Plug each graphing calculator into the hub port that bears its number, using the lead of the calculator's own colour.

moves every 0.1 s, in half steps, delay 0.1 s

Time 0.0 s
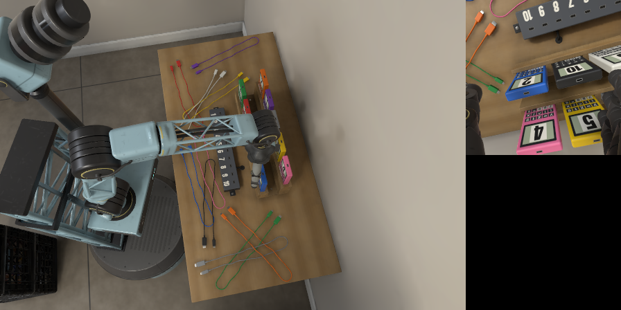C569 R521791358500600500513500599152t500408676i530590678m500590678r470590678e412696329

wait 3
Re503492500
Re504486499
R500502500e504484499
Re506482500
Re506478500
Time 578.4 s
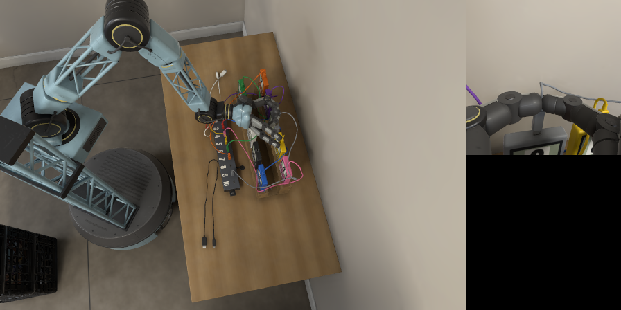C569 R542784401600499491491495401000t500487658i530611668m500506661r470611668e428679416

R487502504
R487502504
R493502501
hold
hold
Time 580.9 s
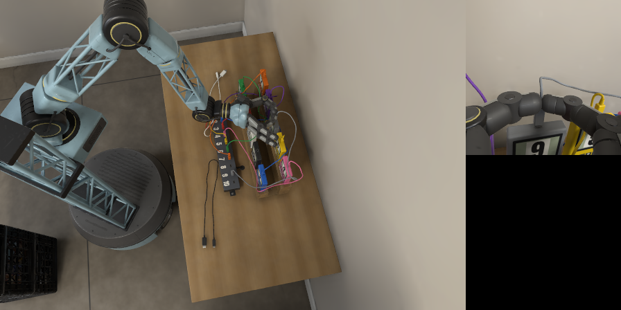C569 R540784401599500490490493401000t500486659i530613666m500507661r470610668e427679417

R499508501i500508494r500508494
R500512503
R501516501i500508494r500507494
R500518500i500505495r500506495
R500520500i500505496r500507494
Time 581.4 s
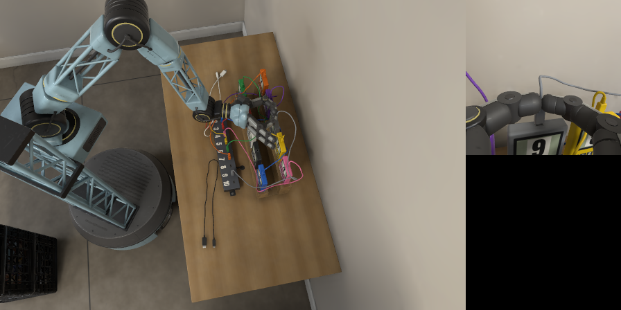C569 R540785401599499490490493401000t500486659i530622659m500507661r470619662e428679417

R499522501r500506495
R500522500
R497522500
hold
R500520500i500502498r500501499
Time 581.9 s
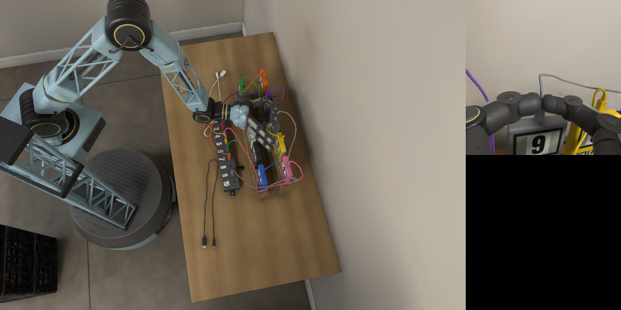C569 R540786401599499490490494401000t500486659i530626656m500507661r470626656e429681418

R500512500
R500504500
R499502501
Rt500503499
hold
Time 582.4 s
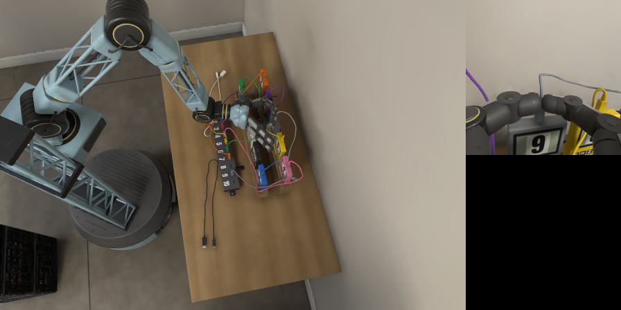C569 R540786401599500490490493401000t500486659i530627654m500507661r470626655e428680417

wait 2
R500500500m500494496
R500498500500500500500t500501500m500497499
Rt500499500i500501500m500501500
R497496500
R492498500t500499500
R484498501t500499500m500502500
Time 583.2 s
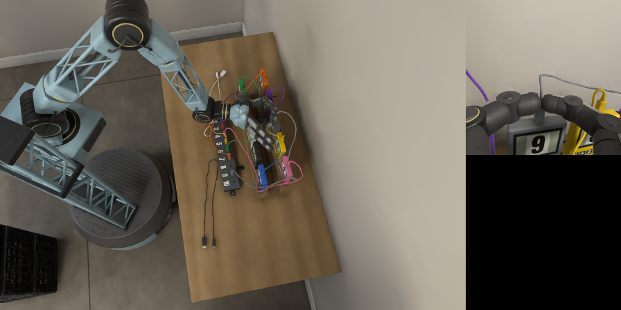C569 R540786401599500490490493401000t500485660i530628654m500507661r470626655e428679417

R470496504t500496499i500499501m500506499r500499501
R458490506t500493499i500498502m500509499
R459472504t500493498m500509499
R467454507501500501500t500496499i500498502r500499501e455456506
R469440508501496510500t500499500e424434517
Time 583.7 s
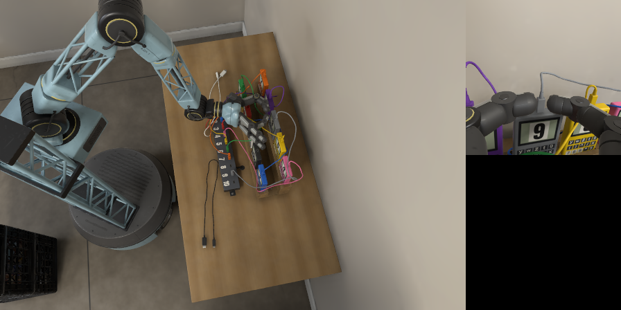C569 R532783402599500490490493401013t500479658i530626655m500516660r470626656e423675418

R463432514500492520500t500501500e397418521
R465438513501490530500e383414510
R475452508501492538500e385420490
R482462507499494541500
R482466507497494542500
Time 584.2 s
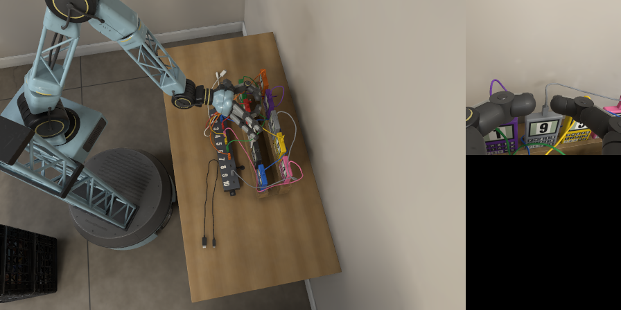C569 R524768405598521497498494400016t500479658i530625657m500518660r470625657e398655420

R483468508499494544500
R484470510499494544500
R484474510497494542500
R486474508496496544500
R486474508494496545500
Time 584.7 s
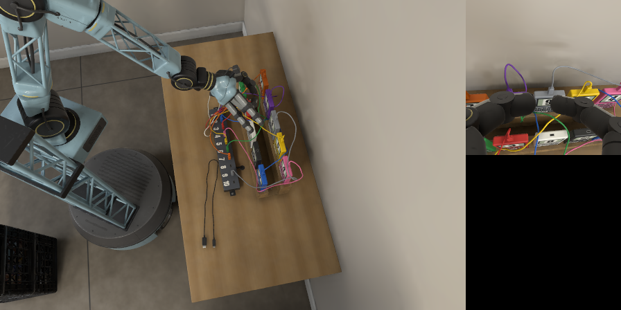C569 R518761408583556501506494400016t500479658i530625657m500518660r470625657e377643408

R486476511494498545500
R486478508496500544500
R486478511494500545500
R484478513496498547500
R484478516494496548500
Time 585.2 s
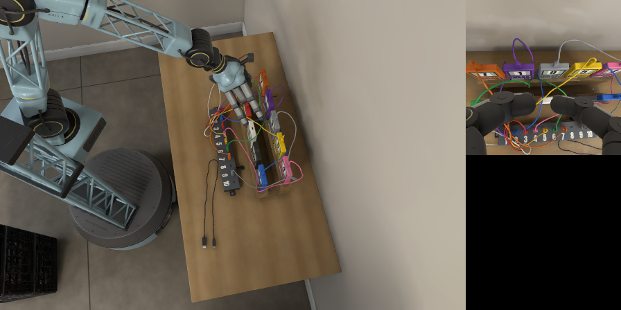C569 R514754411554584500510493401016t500479658i530625657m500518660r470625657e375641404

R484480516492490548500
R480478520492482548500
R477478523490476547500
R472478528489466542500
R462478541489450531500
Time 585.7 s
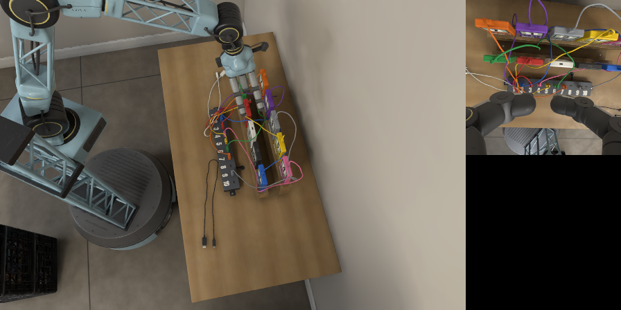C569 R507747415515599497525493403016t500479658i530625657m500518660r470625657e387646407

R453480549492438520500
R448484552494430508500
R451490555499428504500
R453496558500426503500
R456502558500426500500
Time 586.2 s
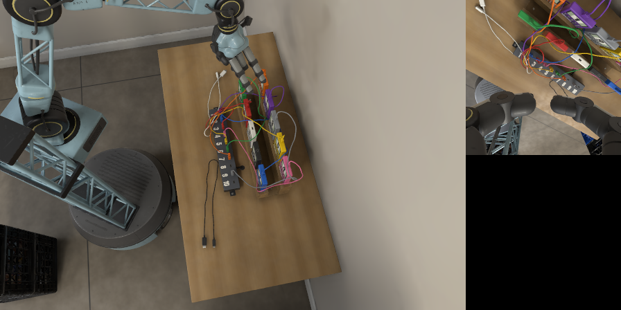C569 R495742428503600493575493434016t500479658i530625657m500518660r470625657e384645408

R460508559500426500500
R460510559501428501500
R460514562501428501500
R462518564501428501500
R462520564500428500500
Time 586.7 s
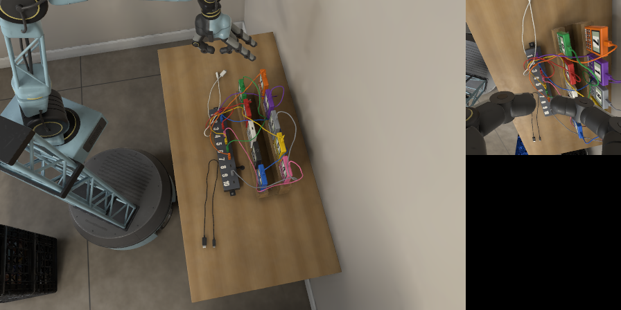C569 R484745445507600496600493498016t500479658i530625657m500518660r470625657e377642407

R466524562500428500500
R467526561501428501500
R470528558501426501500
R473530555501426501500e514506497
R476532552501426501500
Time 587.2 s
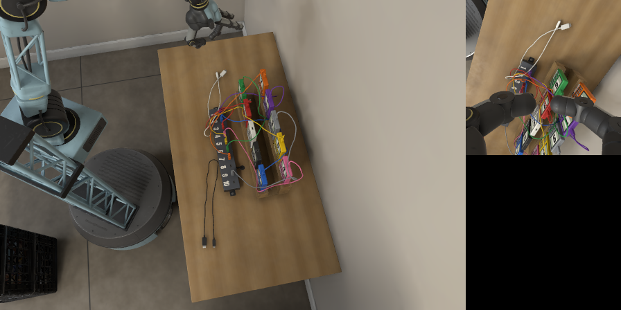C569 R475751462507600501578494562016t500479658i530625657m500518660r470625657e376642408

R479536547500426500500
R480540545500426500500
R483542542501426501500
R489536534501438501500
R496520518503468500500
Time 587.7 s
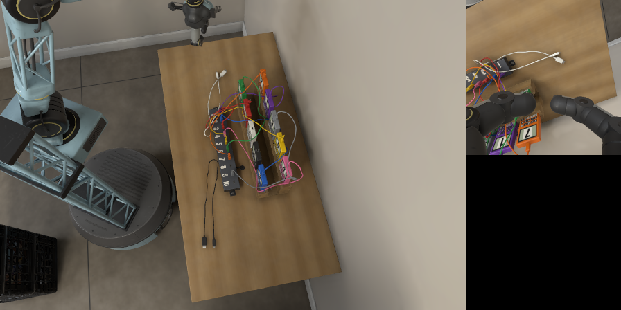C569 R469762475505600505519494598016t500479658i530625657m500518660r470625657e382645409

R497504506501492499500
R499498499500500500500
hold
hold
R497520514500470500500
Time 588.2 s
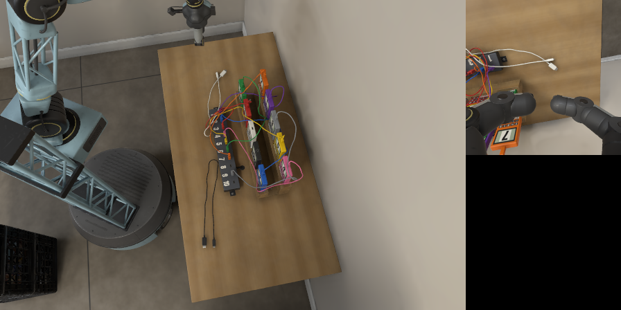C569 R469764478504600506504494600016t500479658i530625657m500518660r470625657e384646410

R494542528500438500500
R496558535500424500500
R499558530501424501500
R499562524503426500500
R503568523501428499500
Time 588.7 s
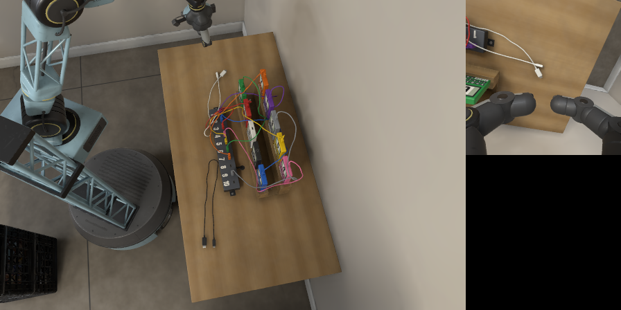C569 R468775484500600507454494589016t500479658i530625657m500518660r470625657e393651411

R506574520500428500500
R510578518500428500500e574548500
R513586513503430500500
R516590507503434500500
R517598503501440499500
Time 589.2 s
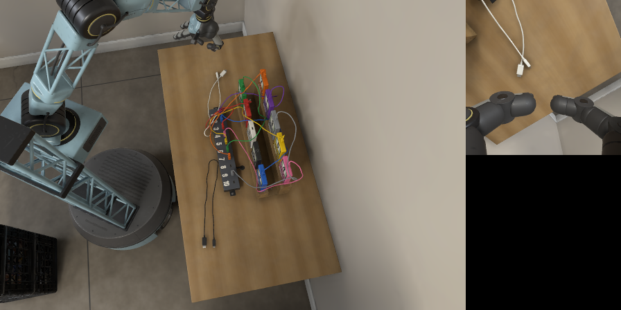C569 R470796489495600505408493539016t500479658i530625657m500518660r470625657e412663411

R521604499501446499500
R523610492501462499500
R525610486501478499500
R521598484
R520578483
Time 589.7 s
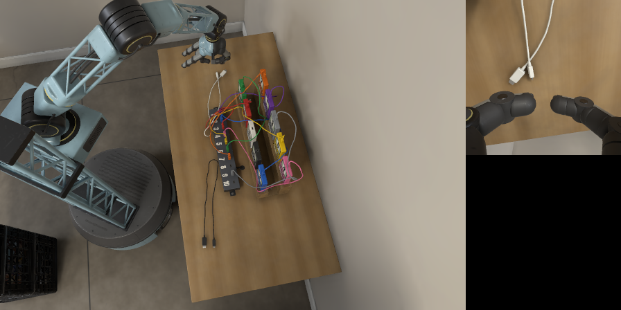C569 R476825487493600503400493497016t500479658i530625657m500518660r470625657e430681413

R514556486
R510538490
R506518494
hold
R500498500
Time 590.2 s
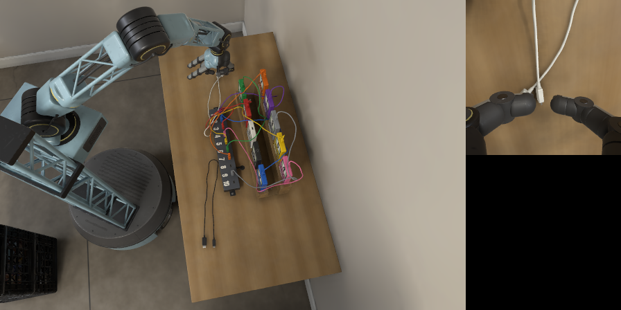C569 R480839484494600504400494497016t500479658i530625657m500518660r470625657e436690415

hold
R500502500499498501500
R501506496497490500500
R503512492496482499500
R504522487
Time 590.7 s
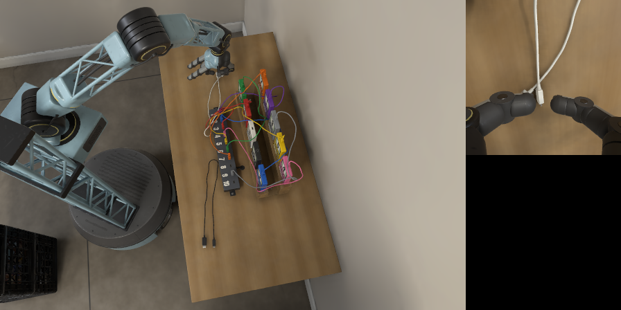C569 R480840484493600502400494494016t500479658i530625657m500518660r470625657e437690415

R503530486500496500500
R500534489
R497530497
R496522501
R496516499
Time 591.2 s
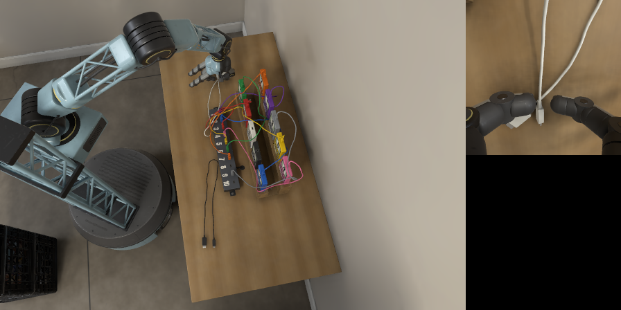C569 R480847481493600501401494488016t500479658i530625657m500518660r470625657e439695415

R492508497
R484502496
R477500494
R473500493
R473498493
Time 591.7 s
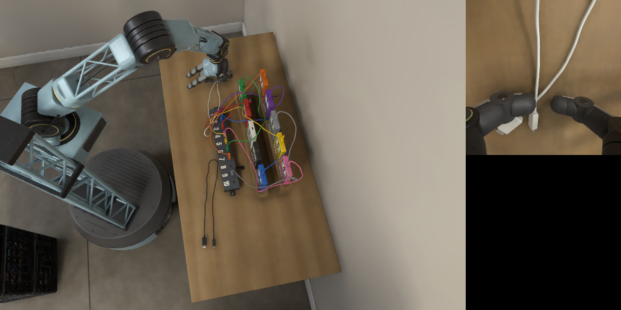C569 R477849480494600501401494488016t500479658i530625657m500518660r470625657e439694416

R476498493
R482498493
R489500497
R499496501
R507492504
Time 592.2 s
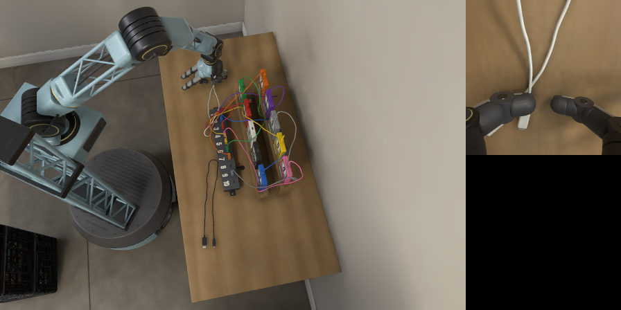C569 R472849479494600501401494488016t500479658i530625657m500518660r470625657e437691416

R508482508
R504474510
R503474508
R501480504
R500490503
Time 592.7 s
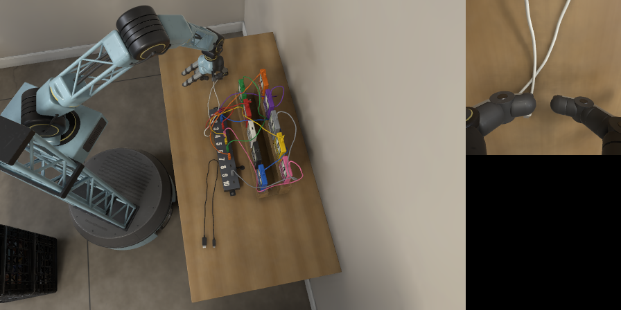C569 R473844481494600501401494488016t500479658i530625657m500518660r470625657e436689416

hold
hold
hold
R503500500500504500500
R508500500503508500500
R513500501504510501500
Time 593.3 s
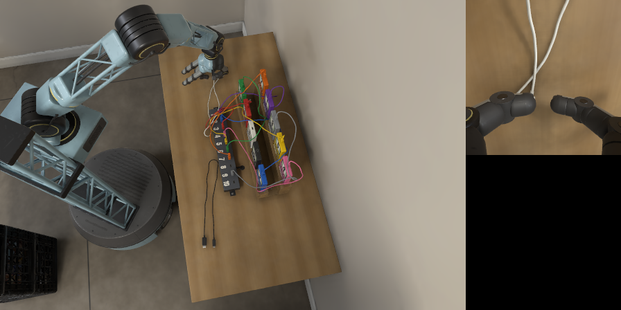C569 R473843481494600501401494489016t500479658i530625657m500518660r470625657e435689415

R513500501504510501500
R508502503503510500500
R506500503
R504500501501504499500
hold
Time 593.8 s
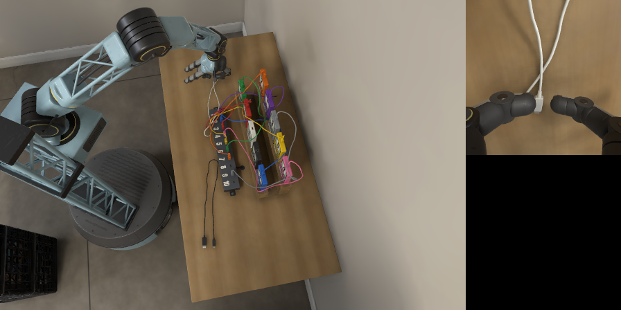C569 R476843482493600505400494498016t500479658i530625657m500518660r470625657e436690414

hold
hold
R497504500506496500500
R496510501511492500500
R497520500
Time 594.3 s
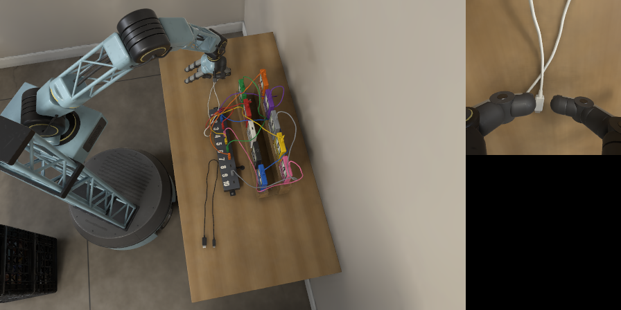C569 R476844482494600508400494496016t500479658i530625657m500518660r470625657e437690413

R499526501503498500500
R497524503
R499516499
R499510499
R499506501
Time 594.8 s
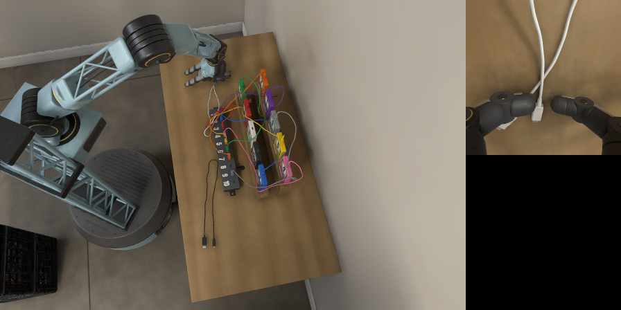C569 R475850482494599510400494495016t500479658i530625657m500518660r470625657e439693412

R497506500
R499506499
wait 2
R497504500
hold
Rt500501501m500498500
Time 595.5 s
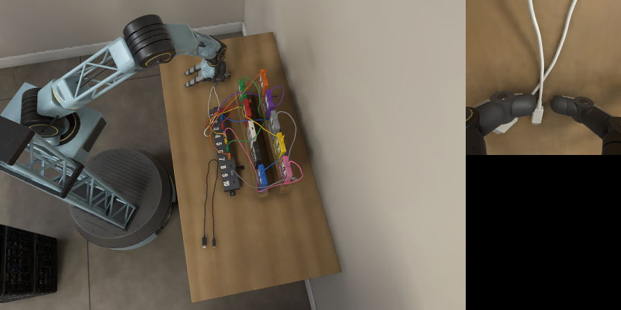C569 R475851482494599510400495495016t500479657i530625657m500518660r470625657e440694412

Rt500504501m500495500
R499504501
Rt500498501m500495500
Rt500497501m500495500
Rm500495500
Rm500495500
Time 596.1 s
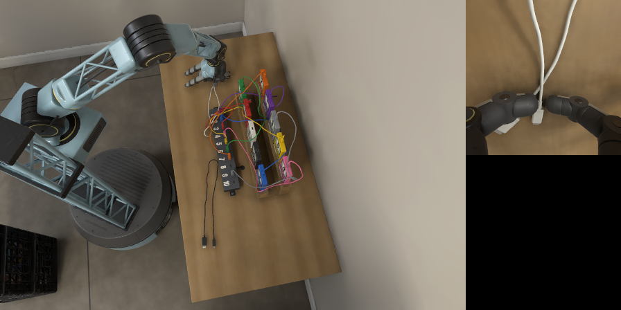C569 R475851482494599510400495495008t500481657i530625657m500512660r470625657e440694412

Rm500495500
Rm500495500
Rm500495500
Rt500502500i500499501m500498498r500499501
Rt500505500i500496503m500495497r500496503
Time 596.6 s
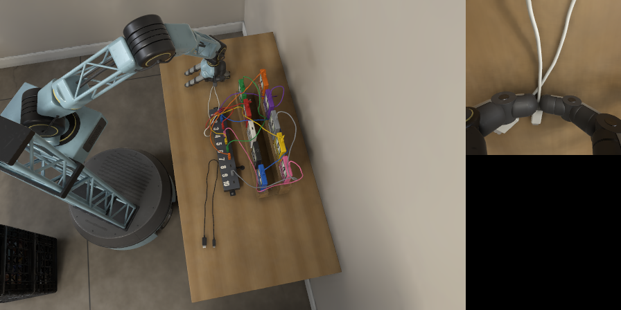C569 R475851482494599510400495495000t500481656i530625657m500505660r470625657e440694412

R499502501t500507499i500492507m500493495r500492507
R497494500i500493506r500493506
R497488500501500504500i500492506m500493496r500492506
R503480500500498508500t500505498i500492506m500492495r500492506
R504476499500498514500t500505498i500492506r500492506
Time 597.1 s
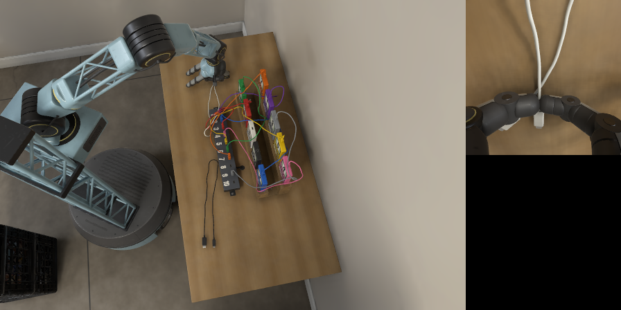C569 R475849483493599510400494495000t500484657i530616664m500504660r470616664e440694411

R503474500500498517500i500492505m500491495r500492505
R503474500499498516500
R501484501499500510500
R499494501t500506498i500496502r500495503
Ri500494503r500494503
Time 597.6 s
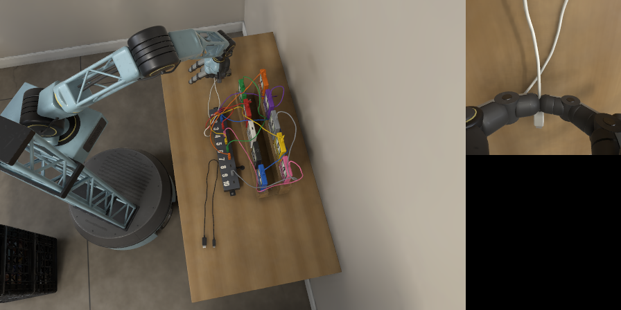C569 R475843482481598509402481493000t500484657i530605671m500504660r470605671e443697406

hold
R499496499t500506497i500495502m500490494r500497502
R496476493i500496502r500496502
R490448484i500496502r500497501
R483416475i500497501r500499500
